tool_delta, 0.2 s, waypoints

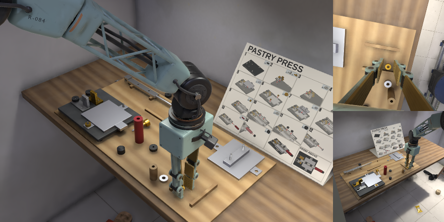R 50 810 730, 0 100 0, -69 0 -72, 33. Base. Camera 844, 0 60 80, 100 0 0

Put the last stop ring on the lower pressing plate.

R500500500500500501490
